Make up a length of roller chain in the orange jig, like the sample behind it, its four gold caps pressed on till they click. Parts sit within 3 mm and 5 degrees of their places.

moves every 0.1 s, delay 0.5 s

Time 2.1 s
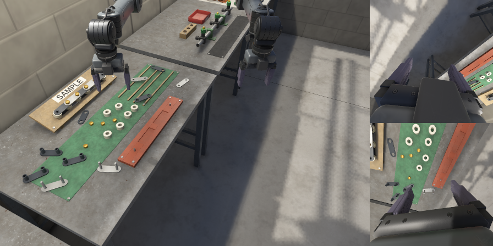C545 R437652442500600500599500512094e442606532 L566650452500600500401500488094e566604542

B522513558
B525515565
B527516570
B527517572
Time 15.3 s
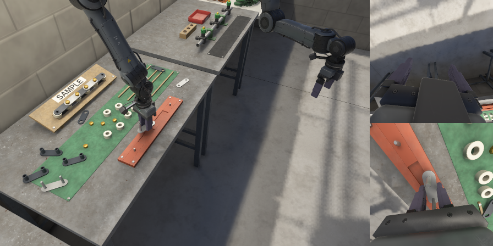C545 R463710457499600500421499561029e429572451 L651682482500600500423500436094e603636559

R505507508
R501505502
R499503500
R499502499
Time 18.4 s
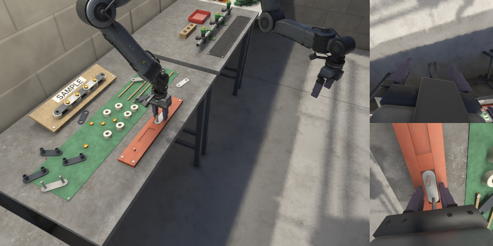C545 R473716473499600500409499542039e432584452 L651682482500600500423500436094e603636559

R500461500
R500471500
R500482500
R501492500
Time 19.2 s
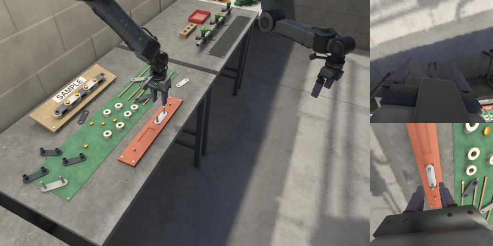C545 R473691473499600500410499543039e426562452 L651682482500600500423500436094e603636559

B499500501
B492497510
B480492527
B468487544
B461484555
B459484557
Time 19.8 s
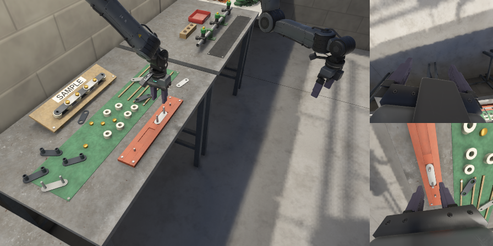C545 R473690473499600500409500542039e426562452 L651681483500600500423500436094e603636559

L500500499 B463485551
B472489538
B485494520
hold
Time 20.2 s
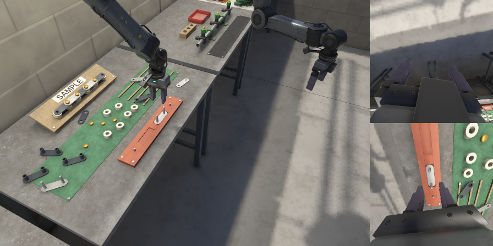C545 R471690473499600500404499529039e427562447 L646682508500600500433500426094e590636573

hold
hold
hold
hold
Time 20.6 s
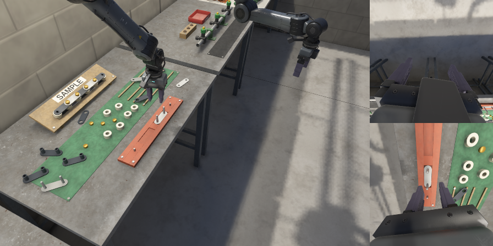C545 R469690473499600500402499520039e429562441 L639682524500600500440500420094e575636587

hold
hold
R500499500 L500503500
Re499500501 L500507500e500507500
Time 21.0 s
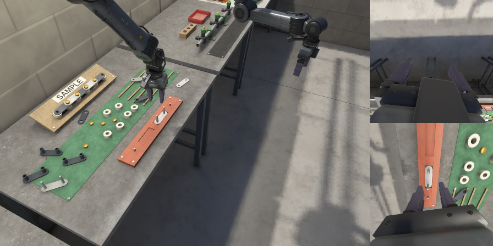C545 R470690472499600500402499520039e429562441 L640682524500600500440500420094e575636586

Re498501501 L500510500e500512500
Re497501502 L500513500e500515500
Re497501502 L500515500e500516500
Re497501503 L500518500e500519500
Re497501503 L500518500e500519500
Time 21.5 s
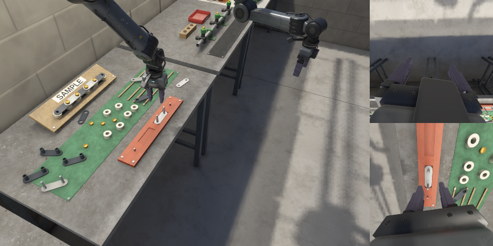C545 R470690472499600500402499520039e428562441 L640683524500600500440500420094e575637586

Re497501504 L500518500e500519500
Re497501504 L500517500e500517500
Re498501503 L500515500e500515500
R500501500e499501503 L500511500e500512500
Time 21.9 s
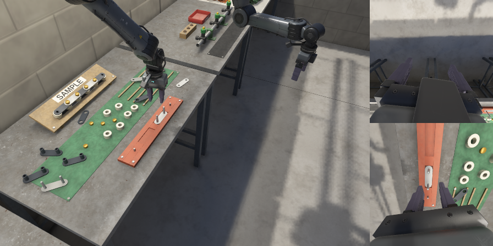C545 R470690472499600500402499520039e427562442 L640690524500600500440500420094e575644586

Re499501502 L500508500e500508500
L500504500e500504500
hold
hold
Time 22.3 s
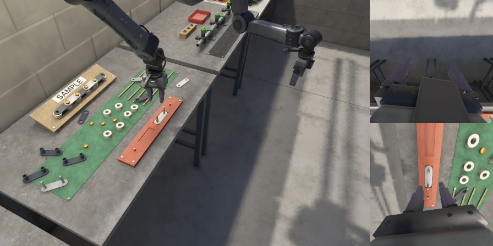C545 R470690472499600500402499520039e426563444 L640698524500600500440500420094e575652586

R494499494
R486498487500501500500
R476496478500504500500
R469494470500507500500
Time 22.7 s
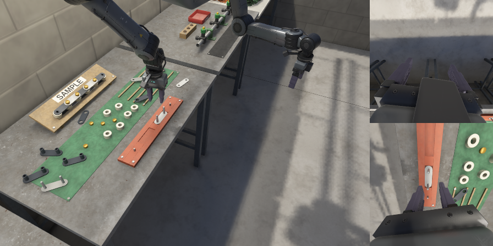C545 R470690472499600500402499520039e426563444 L640700524500600500440500420094e575654586

R465493466500510500500
R464493465500511500500
R464493466500512500500
R465493466500513500500
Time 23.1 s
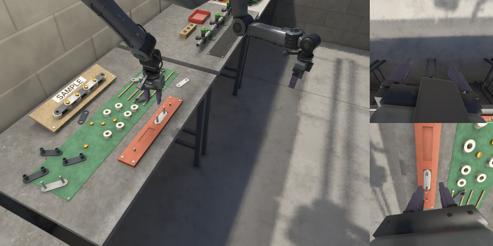C545 R462688465499600500403499524039e425556447 L640700524500600500440500420094e575654586

R465493465500512500500
R464493465500512500500e496493508
R464493465500512500500
R464494466500512500500
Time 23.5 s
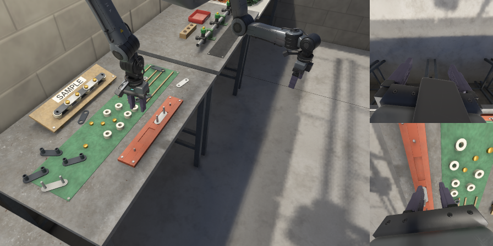C545 R446685449499600500409499541039e424544452 L640700524500600500440500420094e575654586

R465494466500512500500
R465493466500512500500
R464493466500512500500
R464493465500513501500
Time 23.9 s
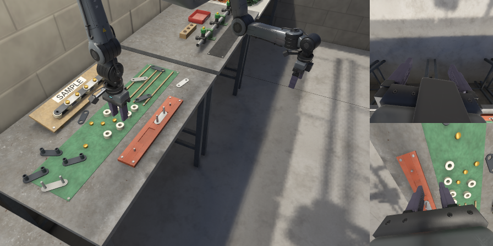C545 R431682433500600500418499557039e423540455 L640700524500600500440500420094e575654586

R464493465499513501500
R465493465499512500500
R464493466500512500500
R464494466500512500500
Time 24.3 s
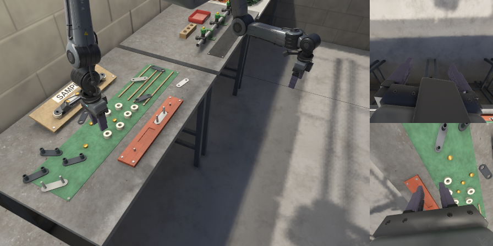C545 R417679419500600501429500570039e423542455 L640700524500600500440500420094e575654586

R464494465500512500500
R465493466500511501500
R466494467499509501500
R469496470499506501500
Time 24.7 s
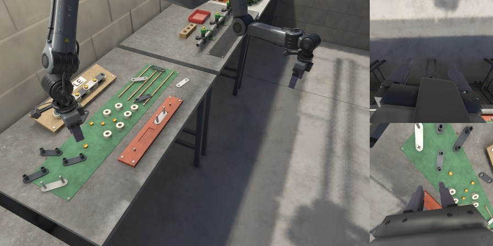C545 R400676401500600501446499584039e422549452 L640700524500600500440500420094e575654586

R479502479500503501500
R489507489
R495506496499501500500
hold
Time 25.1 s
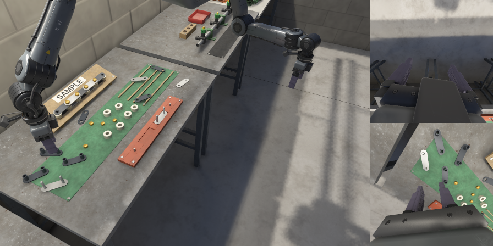C545 R385673386500600501459499591039e424562446 L640700524500600500440500420094e575654586

hold
R500500499
hold
hold
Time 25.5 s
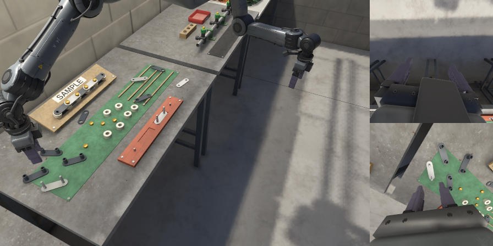C545 R381675382500600501462500592039e426573443 L640700524500600500440500420094e575654586

hold
R500504500e500504500 L500504500e500504500
R500511500e500511500 L500511500e500511500
R500518501e500518500 L500518500e500518500
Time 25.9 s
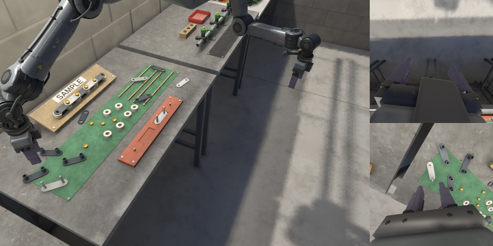C545 R381675382500600500461500592039e426573443 L640700524500600500440500420094e575654586

R500523501e500523500 L500523500e500521500
R500525500e501525499 L500525500e500521500
R500524500e501524499 L500524500e500520500
R500521500e501521500 L500521500e500520500
R500519499e500519500 L500519500e500520500
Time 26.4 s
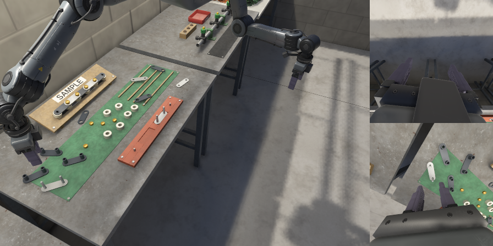C545 R381678382500600500461500592039e426578443 L640703524500600500440500420094e575658586

R500518500e500519500 L500518500e500520500
R500518500e500519500 L500519500e500520500
R500519500e501520500 L500520500e500520500
R499520500e501520500 L500519500e500520500
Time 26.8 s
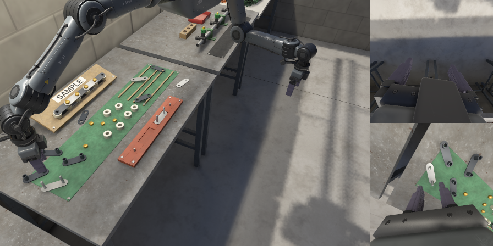C545 R381690382500600500461500592039e426588443 L640715524500600500440500420094e575668586

R500518500e500518500 L500517500e500520500
R500512500e500513500 L500512500e500518500
Re500506500 L500505500e500510500
hold
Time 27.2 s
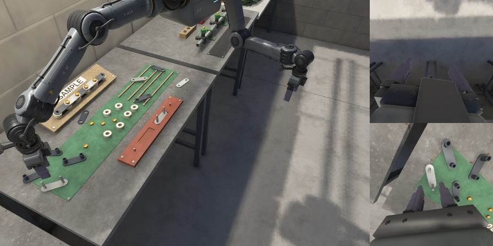C545 R381698382500600500461500592039e426597443 L640723524500600500440500420094e575677586

hold
hold
hold
R501504501
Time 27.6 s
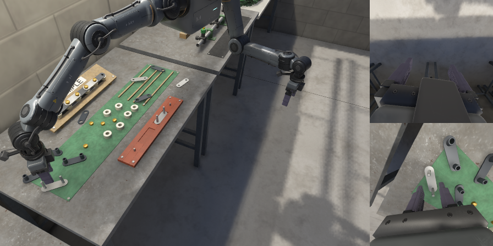C545 R380704382500600500461500592039e426602443 L640729524500600500440500420094e575684586

R502509501
R501515501
R500520500
R500523499
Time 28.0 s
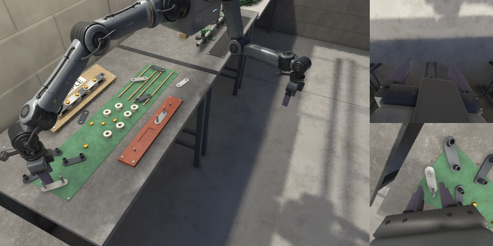C545 R381704382500600500461500592039e426602443 L640729524500600500440500420094e575684586

R500523499
R500517499
R500511501
R500506501
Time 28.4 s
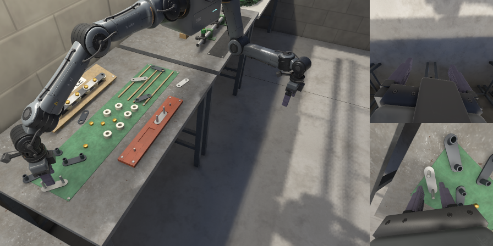C545 R381710382500600500461500592039e426607443 L640729524500600500440500420094e575684586

R500502500
hold
R500500500500500500461
R500500500
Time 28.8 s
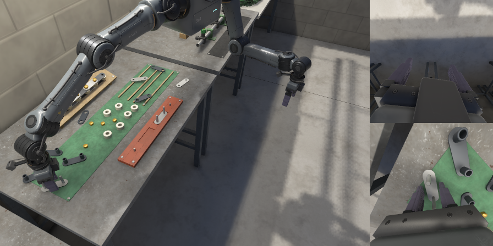C545 R381718382500600501461499592039e428615442 L640729524500600500440500420094e575684586

hold
hold
hold
hold
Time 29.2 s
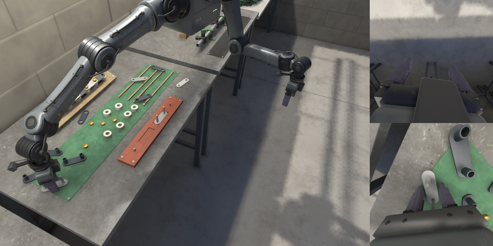C545 R381719382500600500461500592039e428616443 L640729524500600500440500420094e575684586

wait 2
R500495498499499501500
R500492500500499500500e498484499 Le500500500
R501491501
R504492505
R510487510500498500500
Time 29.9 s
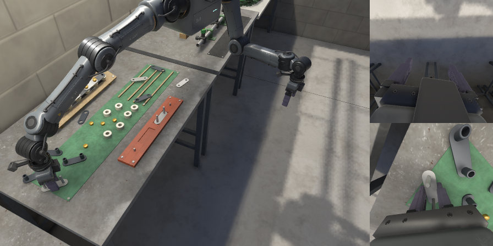C545 R381719382500600500461500592029e428616443 L640729524500600500440500420094e575684586

R520486515500495500500
R526485519501493500500e488462513
R533490524501491500500e489464515
R538497528500489500500
